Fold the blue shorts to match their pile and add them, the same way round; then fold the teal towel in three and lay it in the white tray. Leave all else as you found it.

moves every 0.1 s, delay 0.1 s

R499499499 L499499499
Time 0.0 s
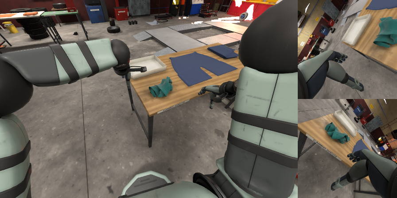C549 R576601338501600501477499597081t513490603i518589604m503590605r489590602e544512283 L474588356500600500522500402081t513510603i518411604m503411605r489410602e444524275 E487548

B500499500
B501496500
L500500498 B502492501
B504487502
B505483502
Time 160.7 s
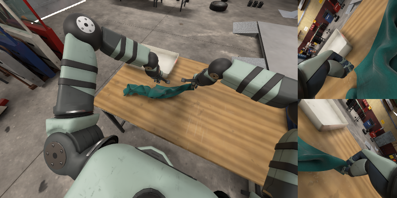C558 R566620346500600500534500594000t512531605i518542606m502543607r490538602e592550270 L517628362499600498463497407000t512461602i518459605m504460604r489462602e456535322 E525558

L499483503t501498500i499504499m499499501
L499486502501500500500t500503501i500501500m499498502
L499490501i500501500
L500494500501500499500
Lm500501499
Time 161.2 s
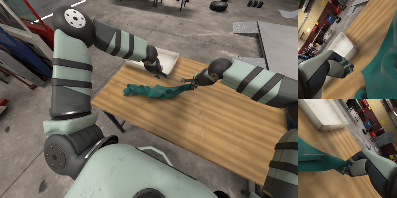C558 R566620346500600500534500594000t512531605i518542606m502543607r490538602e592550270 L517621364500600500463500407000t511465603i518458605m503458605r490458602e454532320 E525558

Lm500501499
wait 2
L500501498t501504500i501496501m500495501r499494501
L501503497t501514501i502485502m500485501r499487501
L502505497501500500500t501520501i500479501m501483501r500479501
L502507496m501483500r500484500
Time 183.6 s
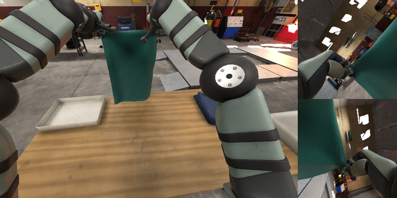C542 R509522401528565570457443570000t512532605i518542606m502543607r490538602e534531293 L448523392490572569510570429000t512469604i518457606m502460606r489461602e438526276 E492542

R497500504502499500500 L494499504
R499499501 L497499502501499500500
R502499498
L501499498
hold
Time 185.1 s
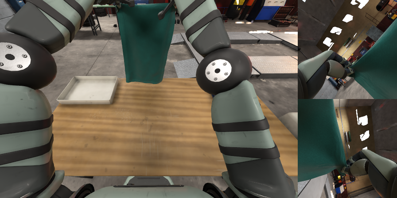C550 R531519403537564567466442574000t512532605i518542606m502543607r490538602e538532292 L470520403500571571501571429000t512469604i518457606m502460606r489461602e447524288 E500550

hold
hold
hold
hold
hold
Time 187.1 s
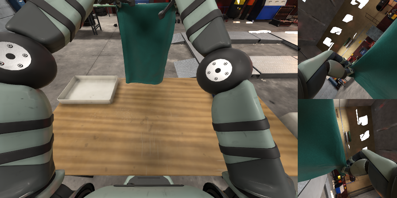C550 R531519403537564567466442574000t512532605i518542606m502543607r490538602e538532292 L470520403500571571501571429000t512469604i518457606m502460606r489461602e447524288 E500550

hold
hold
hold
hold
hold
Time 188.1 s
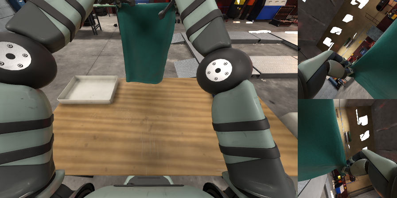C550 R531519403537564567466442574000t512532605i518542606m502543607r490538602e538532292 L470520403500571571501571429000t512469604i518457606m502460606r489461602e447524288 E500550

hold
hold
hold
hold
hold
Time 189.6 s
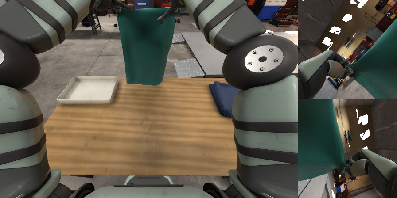C550 R531526397537565566467443575000t512532605i518542606m502543607r490538602e551524288 L469526397500573569501569427000t512469604i518457606m502460606r489461602e440521284 E500550

R498518476497501502500 L497518478496500500500
R498517475497501502500e519495495 L496518476496500500500
R498516474496502501500e514497496 L496517474495500500500
R498516474495503501500 L496516474495500500500
R497517474495503502500 L496516474495500500500
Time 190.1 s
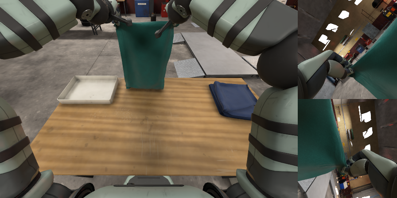C550 R529535386538570560471447580000t512532605i518542606m502543607r490538602e560521284 L468535386500577563500563423000t512469604i518457606m502460606r489461602e428519279 E500550

R497516474495502502500 L496516474494500500500
R498517475495502502500 L497517475494500500500
R499518475495503502500 L498517476494500500500
R499518475494503502500 L498518476493500500500
R498518476494503501500 L497519476493500500500
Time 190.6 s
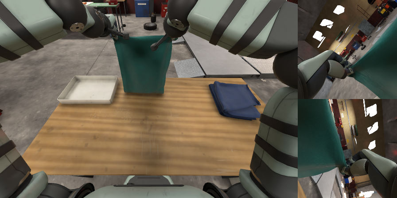C550 R527546372538578551478454586000t512532605i518542606m502543607r490538602e563519281 L466546372500585553500553415000t512469604i518457606m502460606r489461602e422518273 E500550

R498518476495503501500e497492491 L497519476493500500500
R498519477495502502500e495489487 L497519476493500500500
R499518478494502502500e496493491 L498518477493500500500
R500518479494503501500e496495494 L499517479493500500500
R500516483495502501500e495495494 L500515483493500500500
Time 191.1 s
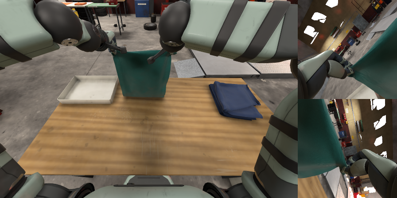C550 R526555361538582542482462591000t512532605i518542606m502543607r490538602e561514276 L465556361500590544500544410000t512469604i518457606m502460606r489461602e417518270 E500550

R500512487496501501500e497497496 L499513487494500500500
R500508490497501501500 L499509490496500500500
R501505493 L500505492
R501503496
hold
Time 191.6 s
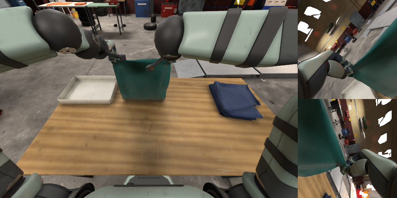C550 R526560357538585538484465592000t512532605i518542606m502543607r490538602e561513275 L464560357501592538500538408000t512469604i518457606m502460606r489461602e415519269 E500550

hold
hold
hold
hold
R501499499500500500500
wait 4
R501502496499500500500 L500502496498500501500
R501505493498501501500e497498497 L500506492497500501500
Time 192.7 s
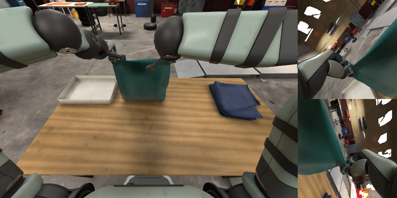C550 R526561356538585537485467593000t512532605i518542606m502543607r490538602e561513275 L464561356500593536500536407000t512469604i518457606m502460606r489461602e416518269 E500550

R500510488497502501500e495496494 L500510488496500500500
R500514484495502501500e496497496 L499514484495500500500
R500518480494502502500e498498497 L499518480494500500500
R500521477493503502500e496496494 L500522477492500500500
R500523476492503502500e496497496 L500523475491500500500
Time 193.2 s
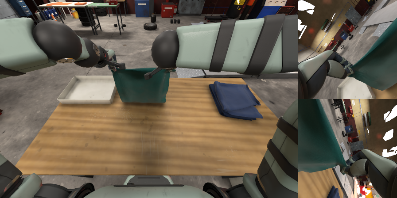C550 R526569347537589528490475596000t512532605i518542606m502543607r490538602e558511271 L464570347500596527500527404000t512469604i518457606m502460606r489461602e413519268 E500550

R500523476491503503500 L499523475491500500500
R500524476491503503500 L499524476491500500500
R500524476492503503500 L499524476491500500500
R501523476492503503500 L500524476491500500500
R501524476491503503500e498499498 L500525475491500500500e496506504
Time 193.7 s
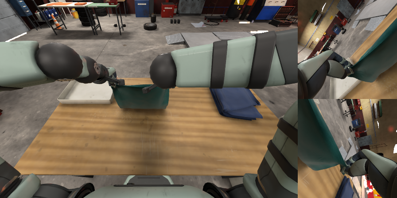C550 R525583334533594511496489599000t512532605i518542606m502543607r490538602e559511272 L463583334501599511500511401000t512469605i518457606m502461606r489461602e411521267 E500550

R500524476491503503500e497499498 L500525476491500500500e496506506
R500524476491502503500 L499524476491500500500e498505505
R500525476491502503500 L500525476490500501500e498505505
R501525477491503503500 L500525477490500501500
R501521480492502503500 L500521480492500500500
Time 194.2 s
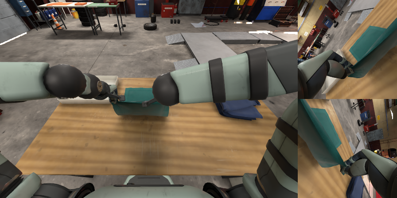C550 R525596322529596495502505600000t512532605i518542606m502543607r490538602e559512273 L463596322500600494500494400000t512469605i518457606m502461606r489461602e409523270 E500550

R501517483493501502500 L500517482493500500500
R501512487495501502500 L500513486495500500500
R500509491497501501500 L500509491497500500500
L501504495
R501501498
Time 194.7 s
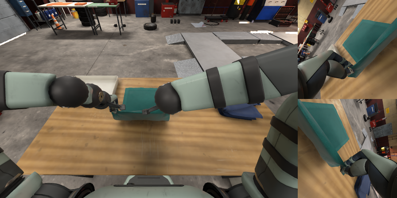C550 R525602316526595487504513599000t512532605i518543606m502543607r490538602e559514275 L463602316500599487500487401000t512469605i518457606m502461606r489461602e409524271 E500550

hold
R501499499500500501500
hold
hold
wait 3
R500502501499500500500 L500502501499500500500
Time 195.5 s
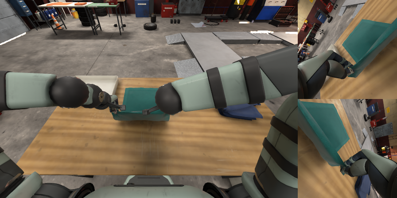C550 R525602316526596486504513599000t512532605i518543606m502543607r490538602e560514275 L463602316500599487500487401000t512469605i518457606m502461606r489461602e409524271 E500550

R500505504498500501500 L500505503498500500500
R500509508497500501500 L500509507496500500500
R501513512496501501500 L500513511495500501500
R501516515495501501500 L500516515494500501500
R501518518494501502500 L500518517494500500500
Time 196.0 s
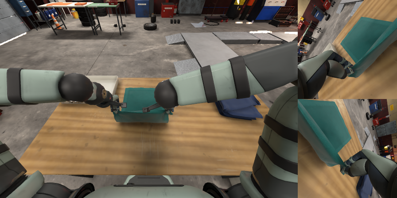C550 R525607320525595481505519598000t512532605i518543606m502543607r490538602e559518281 L463607320500598480501480402000t512469605i518457606m502461606r489461602e411527277 E500550

R501518519493501502500 L499518519494500500500
R500517520493501501500 L499517520494500500500
R500517520494501501500 L499517520494500500500
R501518520495501501500 L499518519494500500500
R501518520495501501500 L500518518494500500500
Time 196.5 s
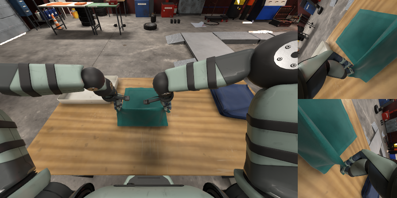C550 R525617331522592468507531595000t512532605i518543606m502543607r490538602e556526290 L463618331501595468501468405000t512469605i518457606m502461606r489461602e415533285 E500550

R501519519495501501500 L500519519495500500500
R501520518495501502500 L500520518495501500500
R501521517496501502500 L500520516496501501500
R501522514497501502500 L500522514496500501500
R502522512497500502500 L500522512497500500500
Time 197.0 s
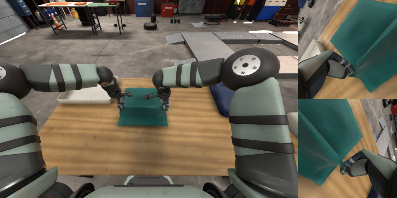C550 R525627340519589460509539592000t512532605i518543606m502543607r490538602e553536297 L463628340500592460500460408000t512469605i518457606m502461606r489461602e422540294 E500550

R502520510498500502500 L499520509498500500500e506518512
R501518507498500502500 L499517506499500500500
R501513504 L500513503499500500500
R501508502500500501500 L500509501
R501504501 L500504500
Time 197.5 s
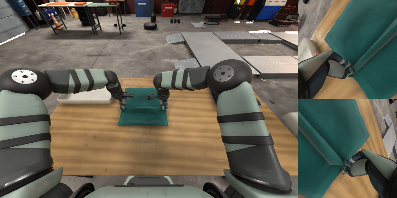C550 R525637344517588456508543590000t512531605i518543606m502543607r490538602e551543300 L463637344501590456500456410000t512469605i518457606m502461606r489461602e424547298 E500550

hold
hold
R501500500501500501500t504528487m502490495r500501500 L499499499501500500500t503473488i498517492
R501499500502499502500t503518492i499491496m501497497r499507501 L499499500502500500500t502483493i499508496m501501498r499494501
R501498500503499502500t501498498i500508500m501509499r498520502 L500499500502500501500t501502499i500491500m501487500r499486501
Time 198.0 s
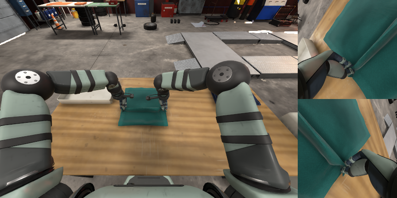C550 R524637344515589457507542590000t512532605i518543606m502543606r489540603e553543300 L463637344501591458500458409000t512469605i518457606m502460606r489460603e424547298 E500550

R502499500503500502500t501484499i500518500m501519499r499526501 L500499500503500501500t500515500i500482500m500477501r500476500
R502499500504500502500t500481500i499520499r501516499 L500499499504500500500t500519500i500480499m501477500r501483500
R500499500504499502500m501514499 L501499500504500500500m501485499r502492499
R499499500504499502500t500493500r501504499 L501499500504500500500t500507500i500493500m501494499r501494499
R500499500504499502500t500498500i500502500m500503500 L501499500504500500500t500502500i500499500m501499500
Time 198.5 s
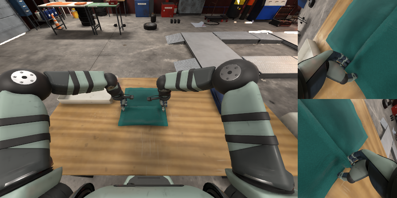C550 R525637345513593464505536593038t512514604i517565605m504565605r489563603e556542300 L462638345500593464501464407039t513487604i518435605m503435605r490437602e423546297 E500550

R500499500504499502500 L500499500504500500500
R500499500505499502500 L500499500505500500500t500499500
R500500500506500502500e509502501 L500499500506500500500
R501500500506500502500 L500499500506500500500
R501500501506499502500 L500500501506500500500
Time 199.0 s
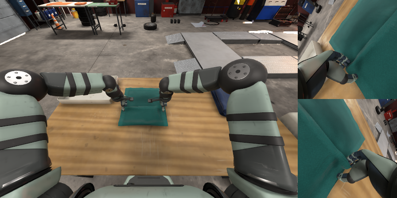C550 R525638346510596474502526596039t512514604i517565605m504565605r489565603e560542300 L462638346500597474501474403038t513486604i518435605m504435606r490435602e420546296 E500550

R501499502506499503500 L500500502506500500500
R501499505506500503500 L500499504507500500500
R501500507507500502500 L500499506507500500500
R500500508507499502500 L499500508507500500500
R500500509507499502500 L499500510507500500500
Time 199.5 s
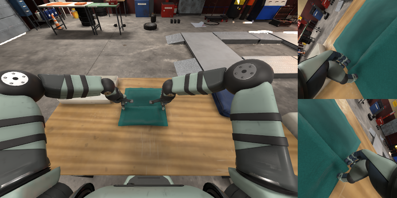C550 R525638351505599486500514599039t512514604i517565605m504565605r489565603e563542300 L462638350500599486501486401038t513486604i518435605m504435606r490435602e419547296 E500550

R500500510507500503500 L499499510507500500500
R500499510507500503500 L499499510507500501500
R500498511506500502500 L499499511506500501500
R501498512506500502500 L500498512506500500500
R500498513505500502500 L499497513505500500500
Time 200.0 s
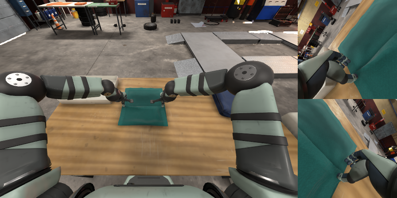C550 R524637357501600497500503600039t512514604i517565605m504565605r489565603e565544300 L461638357500600497501497400038t513486604i518435605m504435606r490435602e419548296 E500550

R500497513504500501500 L499496513504500500500
R499493514503500501500 L500493513503500500500e501505502
R499490514502500501500 L499490514502500500500
R499485515502500500500 L499486515502500500500
R499484515 L500483515
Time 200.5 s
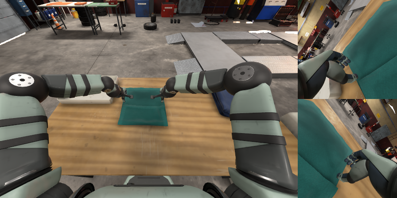C550 R524633365500600502500498600039t512514604i517565605m504565605r489565603e564543300 L461633365500600502501502400038t513486604i518435605m504435606r490435602e420548297 E500550

R500489509 L500488509
hold
hold
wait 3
R502499499 L501500499
hold
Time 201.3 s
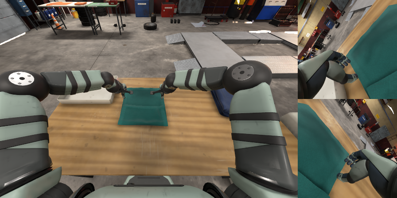C550 R524630368500600502500498600039t512514604i517565605m504565605r489565603e563543300 L461631368500600503501503400038t513486604i518435605m504435606r490435602e421547297 E500550

L501499499
hold
hold
R500499502 L500499502
R500499506 L500499507
R500500512 L500500512
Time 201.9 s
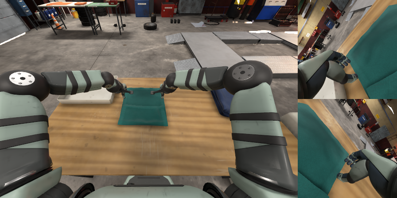C550 R524630369500600502500498600039t512514604i517565605m504565605r489565603e563543300 L461630369500600503501503400038t513486604i518435605m504435606r490435602e422548297 E500550

R500501517 L500501516
R501501520 L500501519
R501501520 L500501520
R500501520 L499501520
R500502520 L500501519
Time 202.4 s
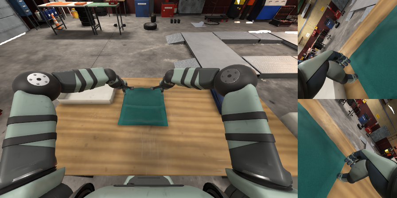C550 R524631379500600502500498600039t512514604i517565605m504565605r489565603e558549303 L461631379500600502501502400038t513486604i518435605m504435606r490435602e428551301 E500550

R500504519 L500504519
R500505519 L500506519
R501508519 L501508518
R501512517 L500511517
R500514512 L500513512
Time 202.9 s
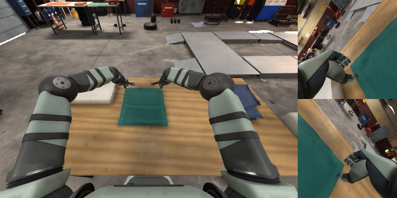C550 R524634390500600502500498600039t512514604i517565605m504565605r489565603e551559306 L461635390500600502501502400038t513486604i518435605m504435606r490435602e436559305 E500550

R500514507 L500514507
R500511503 L500511503
R501507500 L500507500
R501504498 L500504498
hold
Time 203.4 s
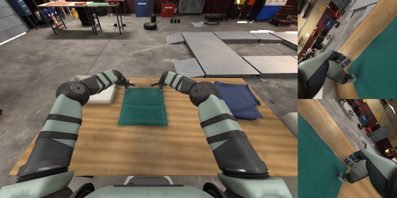C550 R524640394500600503500497600039t512514604i517565605m504565605r489565603e548566307 L460641393500600502501502400038t513486604i518435605m504435606r490435602e439565306 E500550

hold
hold
R501502499499500500500 L501501499t500501500
R501502499498500500500 L501502499
Rt500501500 L500502499
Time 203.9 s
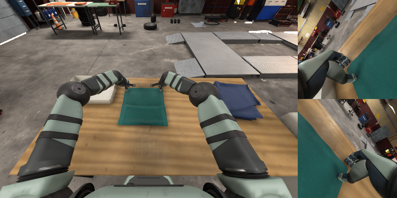C550 R524641394500600501500499600039t512513604i517565605m504565605r489565603e547567307 L461642394500600503501503400038t512486604i518435605m504435606r490435602e439565307 E500550

hold
hold
R501501497t500504500i500496500m500497500r500496500 L500502497t500497501i500503500m500504500r500503500
R501501495t500505500i500495500m500495500r500494500 L500502496t500496500i500505500m500506500r500505500
R501501495i500495500m500495500r500494499 L500502495t500496500i500505500m500506500r500505500
R501502495t500504500i500495500m500495500r500494499 L500502495t500496500i500505500m500506500r500505500
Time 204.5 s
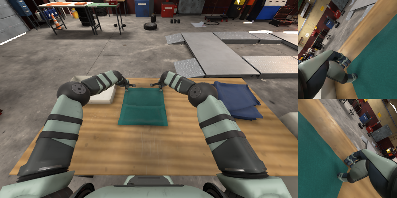C550 R524641394500600501500499600032t513517604i517561605m504561605r489561603e548566307 L461642393500600502501502400031t512483604i518439605m504440606r490438602e438565307 E500550

R501501496t500504500i500495500m500495500r500494500 L500502496t500497500i500505500m500506500r500505500
R501501495i500495500m500495500 L500502496t500497500i500505500m500506499r500505500
R501501495499500500500t500503500i500494500m500495500r500495500 L500502495t500497500i500505500m500506499r500505500
R500502495t500503500i500494500m500495500r500495500 L500502495t500497501i500505500m500505500r500505500
R500501495t500503500i500494500m500495500r500495500 L500502495t500498501i500505500m500504500r500505500
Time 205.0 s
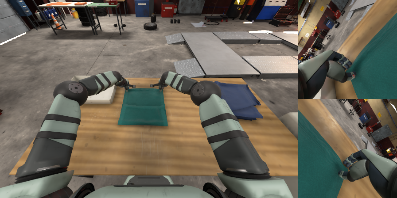C550 R524641392500600500500500600020t513522604i517554606m504554605r489553602e549564307 L461642391500600502501502400017t512477604i518446605m504449605r490446602e437563306 E500550

R501501495t500504501i500494500m500495500r500495500 L499502495499500500500t501497500i500505500m500504500r500505500
R501501495i500493500m500495500r500495500 L500502495t500496500i500506500m500505500r500505500
R501501495499500500500t500504501i500493500m500495500r500495500 L500502495t500497500i500506500m500505500r500505500
Rt500505500i500492499m500495500r500494500 Lt500498501i500506500m500505500r500505500
R501502497t500506500i500492498m500494500r500494500 L499501497499500500500t500497501i500507499m500505500r500505500
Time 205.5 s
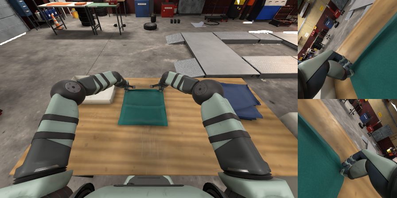C550 R524641390500600499500501600005t513528605i518545606m504546606r489544603e550563307 L461642390500600502501502400004t512471604i518454606m504455606r490454602e436562306 E500550

R501502497t500507500i500493498m500494500r500494500 Lt500496500i500508498m500506499r500505500
Rt499503499i500495498m500494499 Lt500494500m500506499r500505500
Rt500510497i499493498m500496498 Lt501492498i498507498m500504498r500505500
Rt501521493i498487495m500493496 Lt502481493i497513495m500507496
Rt503530487i498483492m501491495 Lt503472487i497518491m501510494
